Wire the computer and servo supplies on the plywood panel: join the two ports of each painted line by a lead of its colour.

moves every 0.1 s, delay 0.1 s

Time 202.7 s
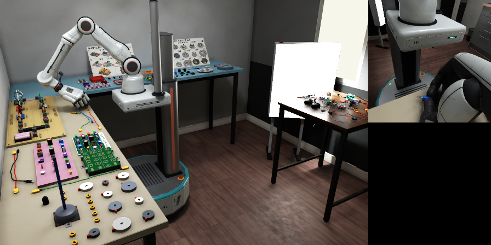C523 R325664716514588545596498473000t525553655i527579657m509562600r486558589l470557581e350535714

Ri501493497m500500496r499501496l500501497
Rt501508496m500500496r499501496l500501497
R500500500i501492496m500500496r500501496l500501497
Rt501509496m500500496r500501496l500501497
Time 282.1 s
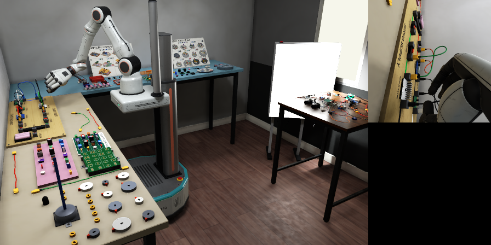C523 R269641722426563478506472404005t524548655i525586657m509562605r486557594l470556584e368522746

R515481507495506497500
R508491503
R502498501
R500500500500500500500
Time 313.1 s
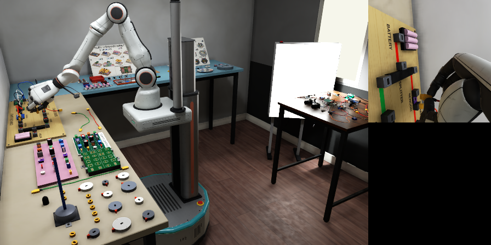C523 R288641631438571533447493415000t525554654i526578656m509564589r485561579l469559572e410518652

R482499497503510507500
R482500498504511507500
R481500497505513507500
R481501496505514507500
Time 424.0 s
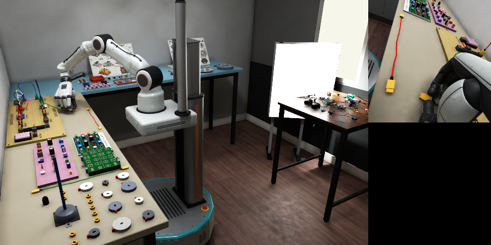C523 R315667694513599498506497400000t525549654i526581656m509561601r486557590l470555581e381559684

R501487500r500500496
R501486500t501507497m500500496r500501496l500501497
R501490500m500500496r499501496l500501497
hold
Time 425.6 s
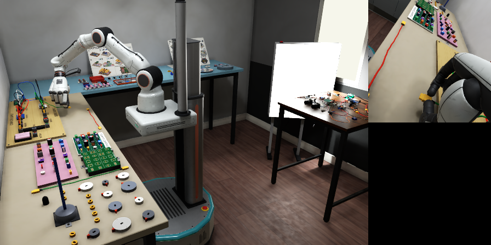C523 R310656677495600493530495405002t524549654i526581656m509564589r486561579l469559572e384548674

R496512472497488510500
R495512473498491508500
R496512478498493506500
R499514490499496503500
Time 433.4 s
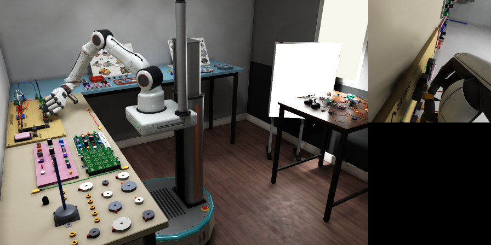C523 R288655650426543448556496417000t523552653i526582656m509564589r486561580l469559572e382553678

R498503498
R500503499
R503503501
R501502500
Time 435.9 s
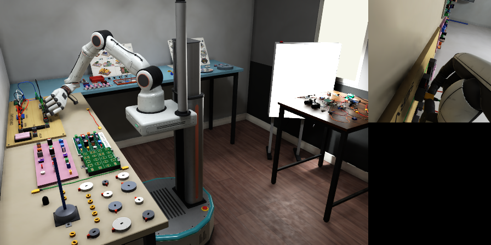C523 R287656650426543448556496417000t524552653i526582656m509564589r486561580l469559572e381554678

hold
hold
R502503500
hold
R500503499
R499503499
R500503499
R501503499
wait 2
R501502499t503508497i502491496
R502501499500501500500t500499500i500499500
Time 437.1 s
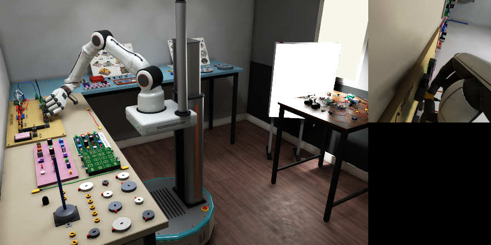C523 R287656650426543448556496417001t524551653i526582656m509564589r486561580l469559572e381553678

Ri500501500
Rt500499500i500501500
R501500500i500501499
hold
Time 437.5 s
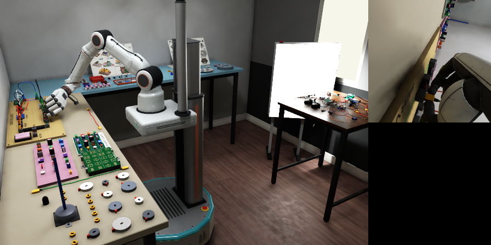C523 R288656650426543448556496417004t523549654i525584656m509564589r486561580l469559572e382553678

hold
hold
R507495504501499499500t501499499i500501500
R515489509502499498500
R521482515503499498500t500499499
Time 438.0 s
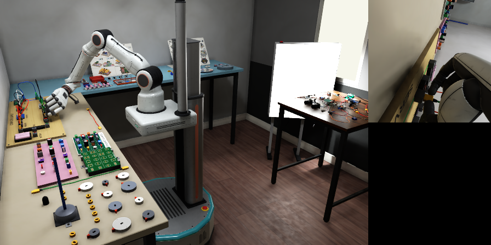C523 R290654652427545448556497417005t524548653i525585656m509564589r486561580l469559572e384551678

R523476519504498497500t500500501i500501501m500498506r500498506l500499502
R525470522504497496500t500499501i500501500m500497510r500498505l501497508
R526467524504497495500m500498511r500496506l501498505
R524469522503498497500m500500509r500498507l502497505
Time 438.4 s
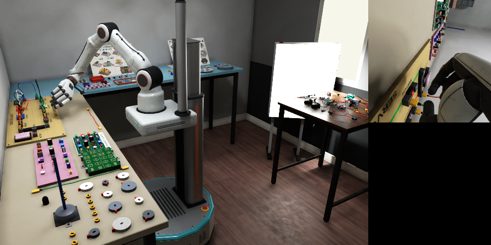C523 R301643662431551449558499419005t524547654i525586656m509561599r486558585l469556578e393541679

R520474518m499501505r500499506l501498504
R512486510m499500503r500501505
R504495503t501500501m500500502r500500503l500500503
Rr500500503
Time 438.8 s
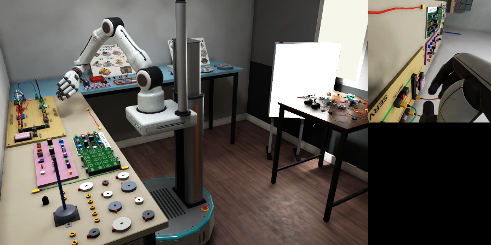C523 R306636667431552450559499419006t524547654i525586656m509561604r486557592l470555582e398537679

Rl500501502
hold
hold
R490501510502499498500t500501500i500499500r500500499
R479503521503498497500t500504499i500497499m500500497r500501497l501501498
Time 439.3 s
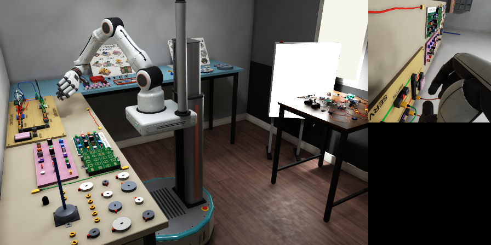C523 R305636669432554450559499420005t525547655i525586656m509562605r486557594l470555584e397538680

R472505527504498496500t500501500i500499500m499500500r500500499l501500500
R469505530504498496500t500499500m500500501r500500501
R470505529504498497500
R473505526503499498500l500500501
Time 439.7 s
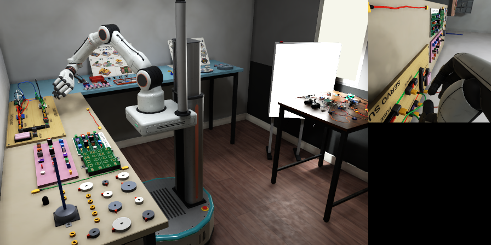C523 R293638680438560450563499422004t525548654i526585656m509561605r486557593l470555584e387553686

R479503521502501499500
R484502516
R491501509501501501500
hold
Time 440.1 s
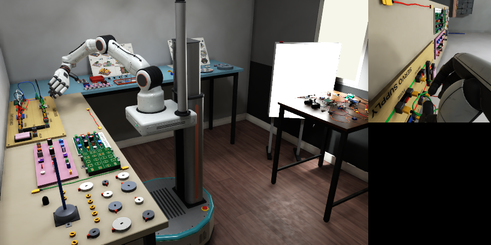C523 R284640688439562450563500422005t525547655i526585656m509561605r486557594l470556585e382564690

hold
R501498500
R500500500t500501500
R498510499
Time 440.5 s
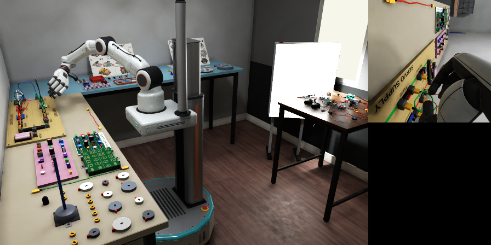C523 R284640689439562451563501422005t525548655i526585656m509561605r486557594l470556585e382564690

R497521497
R495528495
R493527493500501501500
R488522489
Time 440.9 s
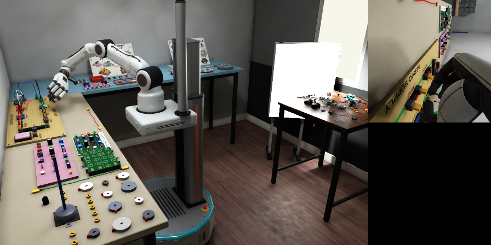C523 R282650687439562451563500422004t525548655i526585656m509561605r486557594l470556585e379570690

R483514486
R481503485
R482494487
R486489490
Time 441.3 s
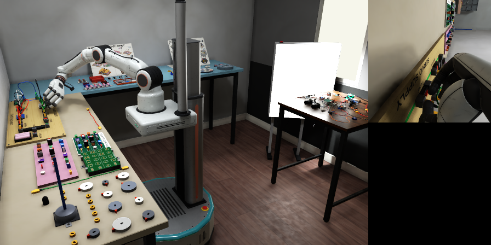C523 R274655681438562451562501422004t525548655i526585656m509561605r486557594l470556585e375577688

R491490493
R496493496
R499497498
hold
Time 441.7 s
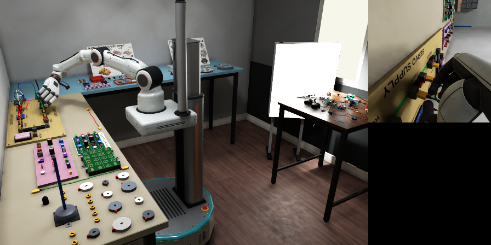C523 R271652679438562451562501422004t525548655i526585656m509561605r486557594l470556585e374578687

Ri499499501
Rt500502500i500498500
Rt499504500i500495500
Rt500504500i501495500
Rt500504500i501495500
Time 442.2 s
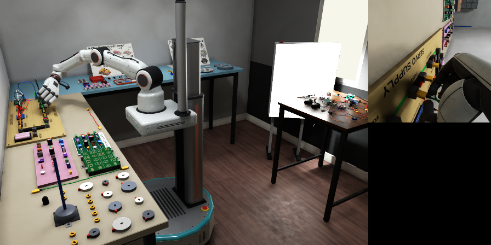C523 R271652679438561451562501422000t524551655i525583657m509561605r486557594l470556585e374578687

Rt500503500i501495500
Rt500498500i500498500
R502499499t500504498i500494497m500500499r500500498l500500498
R503500499t501508496i502491495m500499495r500500496l501500496
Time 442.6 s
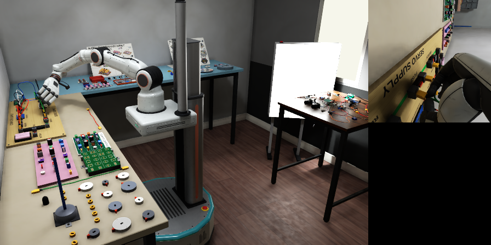C523 R271652679438561451562501422000t525552655i526580657m509561605r486557594l470556585e374577687

R503501500t501511495i502490494r500500496
R503502500i502491495m500500495r500500496l501501496
R503503500t501510495i502489494m500500495r500500496l501501496
R503503500t501511495i502488494r500500496
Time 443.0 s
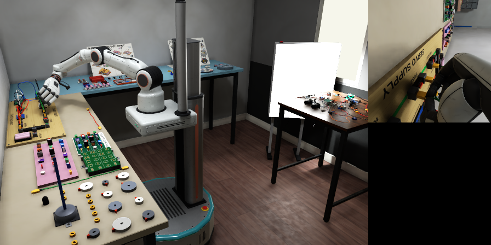C523 R271652678438561451562501422000t525555653i527577656m509561599r486557589l470556580e374577687

R503504500t502513494i503486493m500500496r500501496l500501497
Rt502515493i503485492m500500496r499501496l500501497
Ri502484491m500500496r499501496l500501497
Rm500501496r499501496l500501497
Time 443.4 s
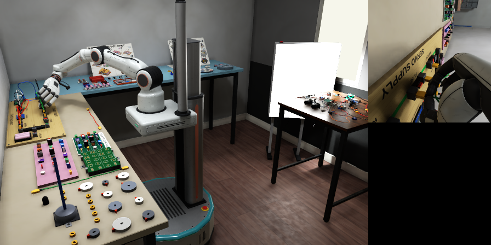C523 R271651678438561451562501421000t525557653i532576656m509561593r486558583l470558575e374576686

Rt502514493
Rm500502498r500502498l500501498
R503506502t503513494i499486492l500501499
R502503500500500500500t502505497i498492495m500500505r500499503l501499502
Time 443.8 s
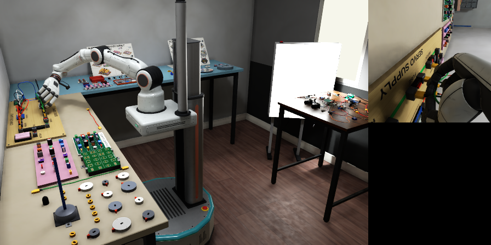C523 R271651678438561451562501421000t524558653i531575655m509563590r486559580l469559573e374576686

R501500498t501495501i497506501m499499512r500498509l501498504
R500499498500501501500t502490502i499511502m499499512r500498508l501497510
Rt502490503i498511502l500498506
Rm500500503r500500503
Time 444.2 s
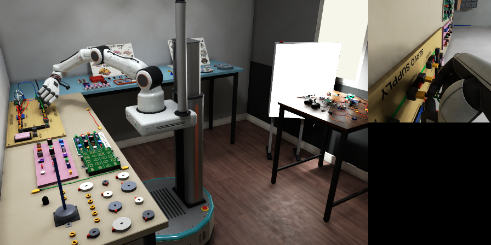C523 R271652678437561452561501421002t524549654i526584657m509562602r486557589l470556581e375575686

Rt500498500i499502500m500500503r500500503l500500503
Rr500500503
Rt500501500i500499500r500500503
Rm500501501l501500501
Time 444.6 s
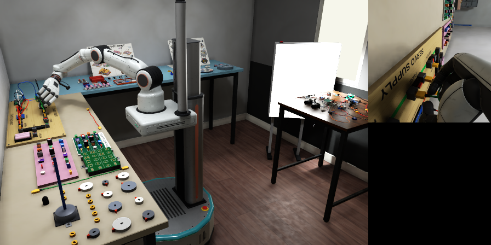C523 R271652678437561452561501421005t524547654i525586657m509561605r486557592l469556584e375575686

Rm500501501
R504498502
R510497506m500501501
R516495511m500500501
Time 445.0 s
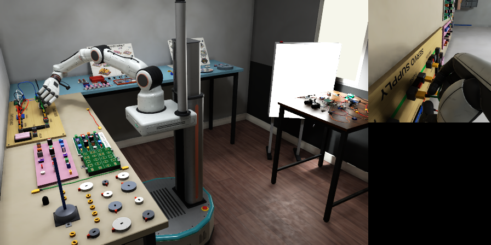C523 R273652679437561452561501421005t524548655i525586657m509562605r486557593l470556584e376574687

R520494514
R525491512500500498500
R531485507499503496500
R532482501498507493500t500495500i499505500
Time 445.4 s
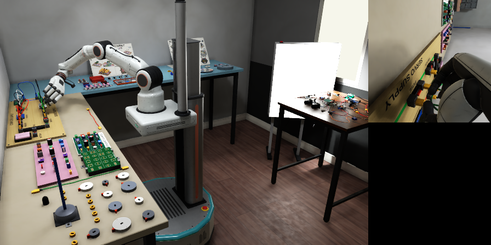C523 R281649684437562453560500420005t524548655i525586657m509562606r486557593l470556584e381564689

R531484498497510490500t500494500i499506500
R526489496497512488500
R523492495497513487500m500500499
R522493494497513488500
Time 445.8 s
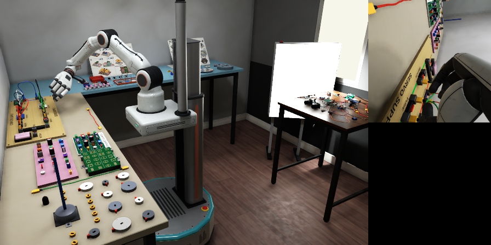C523 R293644684440569461545489411013t524542655i525591657m509562606r486557593l470556584e390549686

R521494493497513489500
R521495492498513489500
R521496492498513488500
R520496492497513489500
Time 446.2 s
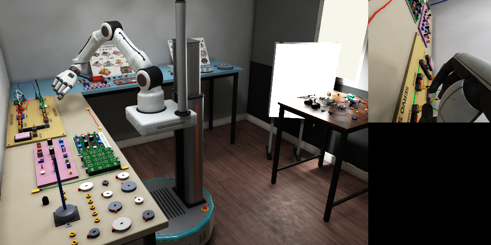C523 R304642682446579472519479404014t524542655i524592657m509562605r486557593l470556584e398538682

R520497492497513489500
R520497492498513489500
R519497492498514489500
R519497491498514489500
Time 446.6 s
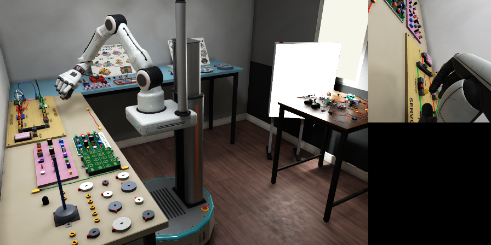C523 R312642679454586478498475403014t524542655i524592657m509562605r486557593l470556584e406530677

R520498491498514489500
R520498491498514489500
R520499491498514490500
R519499491498514490500
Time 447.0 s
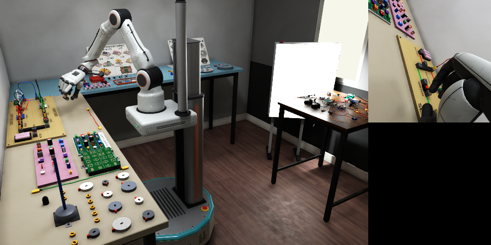C523 R321642676465592485472474408014t524542655i524592657m509562605r486557593l470556584e414523671

R519499491498514489500
R519499492498514489500
R519499492498514490500
R519499491498514490500
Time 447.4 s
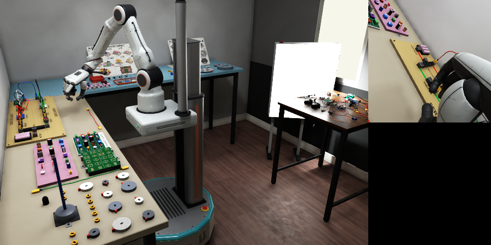C523 R330642673477597488448478417014t524542655i524592657m509562605r486557593l470556584e422519665

R519500491498514490500
R519500492498514490500
R519500492499514490500
R521500491499515490500
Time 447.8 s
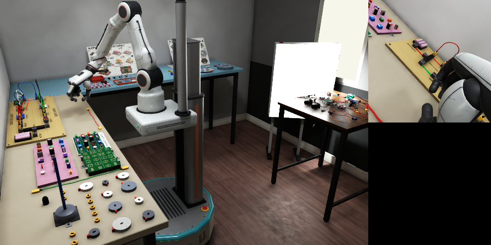C523 R340642670491599489426486434014t524542655i524592657m509562605r486557593l470556584e430515658

R524500490498515490500
R526500489498512491500
R529501488499509493500
R526501490500506495500
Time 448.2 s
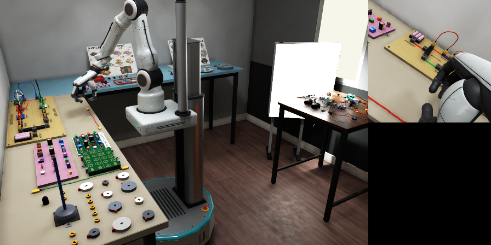C523 R350643666501599487414494448014t524542655i524592657m509562605r486557593l470556584e440512651

R514500495
hold
hold
hold
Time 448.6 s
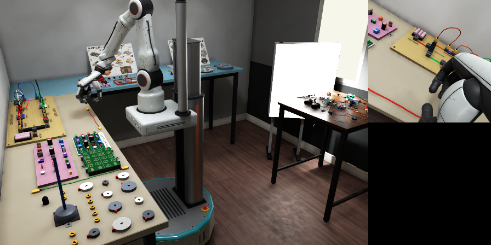C523 R355643664503599487412496452014t524542655i524592657m509562605r486557593l470556584e443512649

hold
hold
hold
R500501500
hold
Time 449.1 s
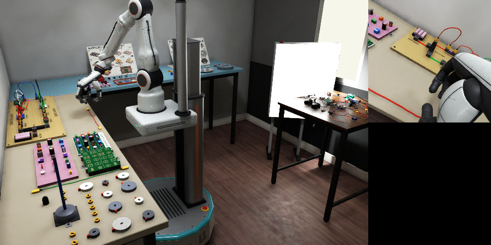C523 R355643664503599487413497452014t524542655i524592657m509562605r486557593l470556584e442512649

hold
hold
B500503500
B499514500
B499529500
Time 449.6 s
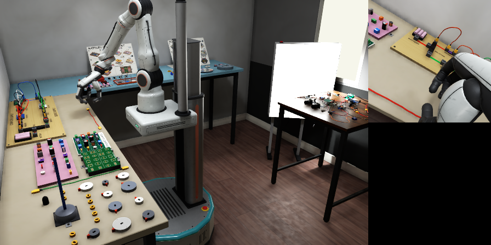C523 R356643663503599487413497452014t524542655i524592657m509562605r486557593l470556584e443512647

B498543500
R501499497 B498552500
B497555500
B498552500
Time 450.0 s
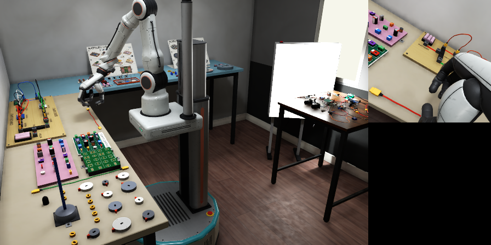C523 R367643644503599487413497451014t524542655i524592657m509562605r486557593l470556584e454512629

B498545499
B499532500
B499517500
hold
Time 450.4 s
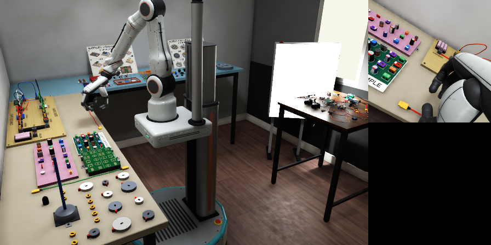C523 R375643630503599488413497452014t524542655i524592657m509562605r486557593l470556584e462512616

hold
hold
hold
R501501499
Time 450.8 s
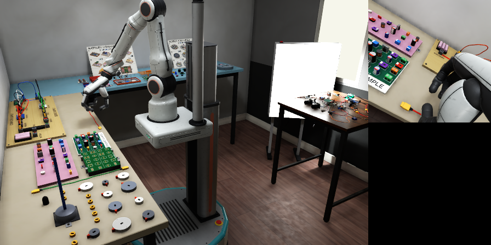C523 R374643632503599487413497452014t524542655i524592657m509562605r486557593l470556584e462512617

R501506499
R501513497
R501518496
R501520496
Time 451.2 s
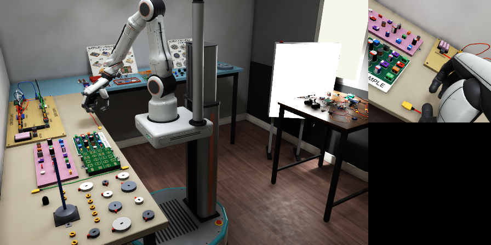C523 R375647631503599487413497452014t524542655i524592657m509562605r486557593l470556584e458513619

R502518497
R502515498
R501508498
R500502499
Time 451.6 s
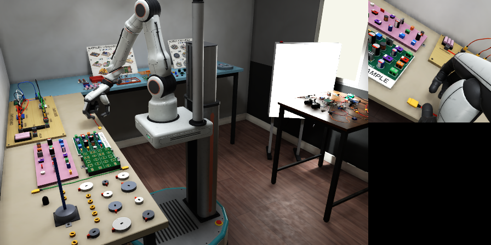C523 R375655629504599487413497452014t524542655i524592657m509562605r486557593l470556584e454513622

hold
hold
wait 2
R500499501
hold
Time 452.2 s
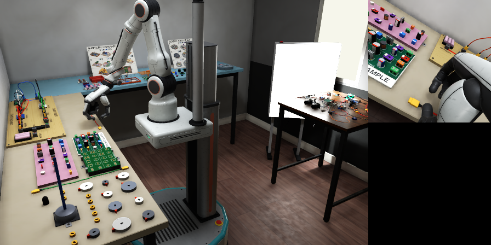C523 R375655630503599487413497452014t524542655i524592657m509562605r486557593l470556584e454513622

hold
hold
R502508495
R504516491
R504521491500501500500
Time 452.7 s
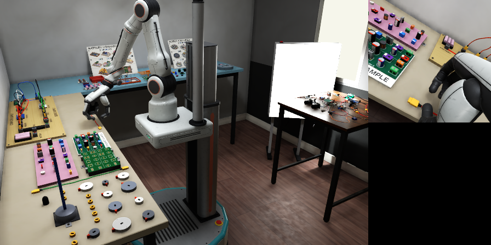C523 R376658628503599487413497452014t524542655i524592657m509562605r486557593l470556584e452514623

R503522493
R502519496
R501514499500500501500
R500507500
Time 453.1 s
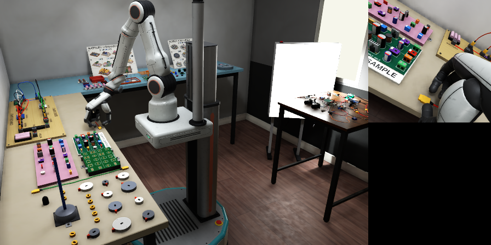C523 R377666626504599487412497452014t524542655i524592657m509562605r486557593l470556584e446516627

hold
hold
Rt500506500i501494500
hold
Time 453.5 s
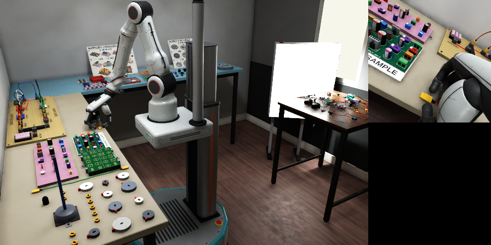C523 R376667626503599487412496452009t525545655i525589657m509562605r486557593l470556584e445516627

Ri501494500
Rt500502500i500494500
Ri500494500
Rt500502500i501494500
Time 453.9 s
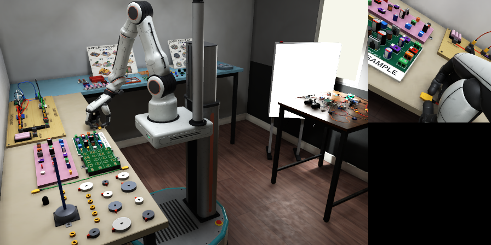C523 R376667626503599487412496452003t525548655i525582658m509562605r486557593l470556584e445516627

Rt500499500i500499499
Rt500502499i500497498m500500499r500500499l500500499
Rt501504497i501495496m500500495r500500496l500500496
Rt500506497i501494497l501500496
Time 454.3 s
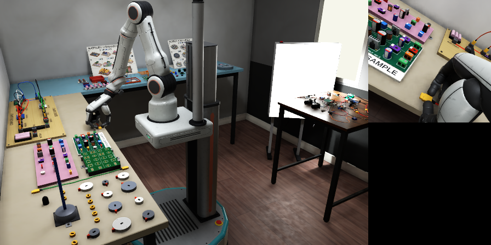C523 R376667626503599487412496452002t525548654i526581656m509562603r486557592l470556583e445516627

R501498500m500500495r500500496l501501496
R500495500t500507498i501494498m500500496r500500496l501501496
R500491500m500500496r500500496
R500487500m500500496r500501496l500501497
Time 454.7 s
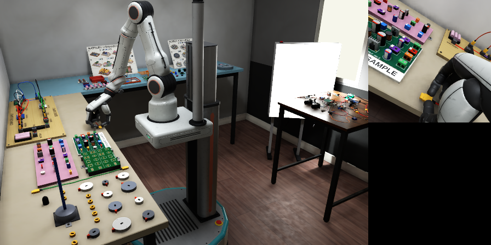C523 R376664626503599487412496452001t524549654i526581657m509562596r486557586l470557577e447516626

R501488499t501506498i501493497m500500496r500501496l500501497
R501494499m500500496r499501496l500501497
R500499500m500500496r499501497l500501497
hold
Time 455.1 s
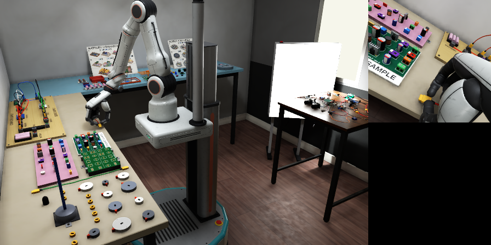C523 R376662626503599487412496452001t524549655i526580657m509562591r486558581l469558574e450515624

Ri501494497m500501497r500502498l500501498
R500498499
R497491497500498501500
R493482493500494502500t501507497m500501500r499502499
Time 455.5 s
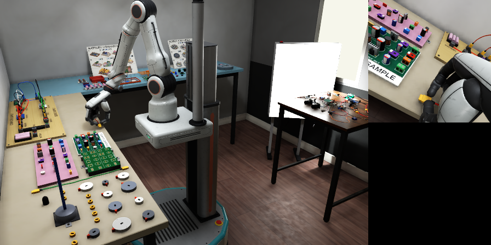C523 R376660625502599487413495450001t524549655i526580657m509563589r486560580l469559572e451514623

R487481490501489503500
R483485489502485503500
R483491490502482502500
R484494491502482502500
